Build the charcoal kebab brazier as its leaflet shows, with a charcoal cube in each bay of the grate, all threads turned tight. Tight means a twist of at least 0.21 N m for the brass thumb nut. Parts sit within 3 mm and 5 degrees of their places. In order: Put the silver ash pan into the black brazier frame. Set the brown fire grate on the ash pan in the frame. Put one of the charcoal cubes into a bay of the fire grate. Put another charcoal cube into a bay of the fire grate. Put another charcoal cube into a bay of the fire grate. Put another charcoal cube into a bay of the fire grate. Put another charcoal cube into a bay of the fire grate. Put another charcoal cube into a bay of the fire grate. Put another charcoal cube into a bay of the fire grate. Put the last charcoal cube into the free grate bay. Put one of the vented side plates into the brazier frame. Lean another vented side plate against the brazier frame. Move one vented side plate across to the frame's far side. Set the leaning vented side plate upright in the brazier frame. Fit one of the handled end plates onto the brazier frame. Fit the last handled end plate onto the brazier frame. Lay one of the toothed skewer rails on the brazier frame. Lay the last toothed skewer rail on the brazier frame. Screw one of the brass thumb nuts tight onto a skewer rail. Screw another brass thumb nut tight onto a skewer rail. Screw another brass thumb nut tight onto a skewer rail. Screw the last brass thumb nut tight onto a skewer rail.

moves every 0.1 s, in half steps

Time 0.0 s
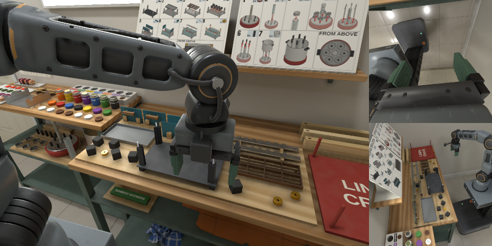C531 R508569326501600501597499475094e426506308

hold
R500494500
R500480500e500482500
R500464500e500464500
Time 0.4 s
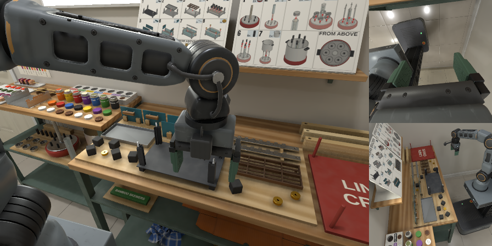C531 R508566326501600501597499475094e425505308

R500454500e500454500
R500454500e500456500
R500462500e500458500
R500478500e502470500
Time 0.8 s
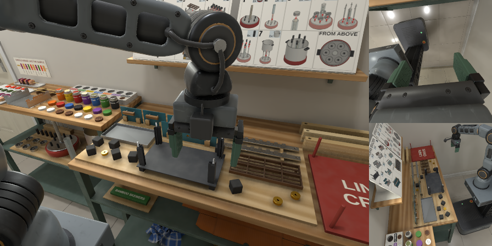C531 R508557325501600501597499475094e425495308

hold
hold
hold
hold
hold
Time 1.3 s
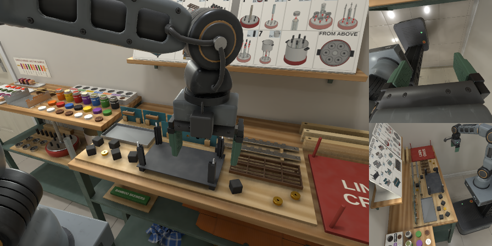C531 R508557325501600501597500475094e426494308

B497500495
B489500483
B478501465
B468501449
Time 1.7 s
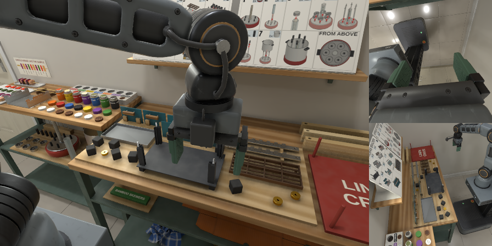C531 R508557317501600500596499470094e425494303

R500500496 B461502439
R500500498 B457503433
B455503430
B457503435
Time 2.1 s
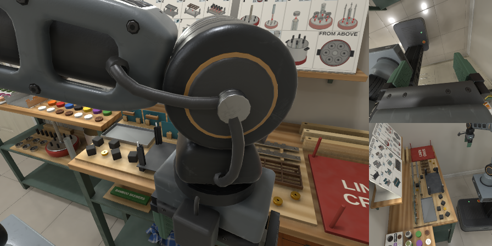C531 R505557281501600500588500453094e421494283

B462502443
B470502455
B480501471
B492500486
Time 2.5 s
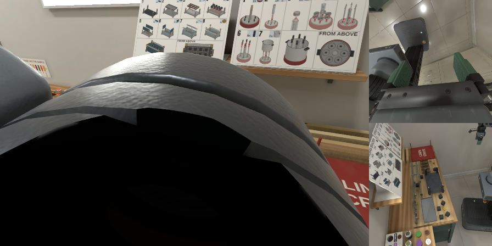C531 R498557255501600501580500441094e416494270

R500500504 B506500490
B522500477
B537499457
B549498440
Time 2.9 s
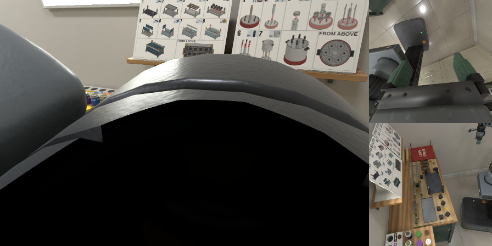C531 R502557255501600500577499436094e421494275

R504500500 B555497433
R502500498 B556497433
B553497439
B544498449
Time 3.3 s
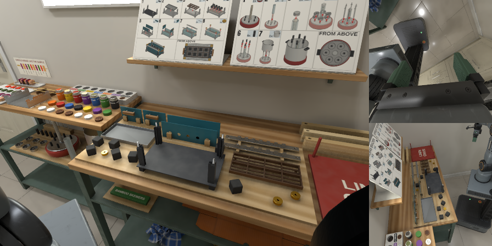C531 R516557252501600500563499422094e439494287

B531499465
R496500498 B515499483
R498500500 B505499502
R498498500 B504500518
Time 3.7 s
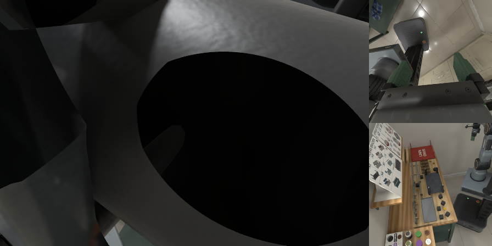C531 R520557251501600500558500418094e446494291

B509500533
R504500504 B513500546
B516500556
R498500502 B519501565
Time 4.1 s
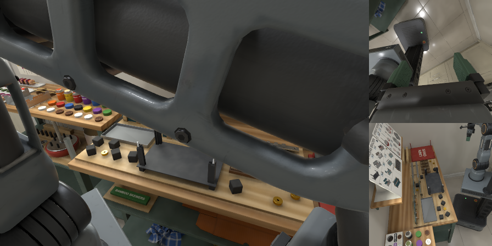C531 R527557264501600500566500424094e449494297

B522501572
B523501576
B523501577
B522501576
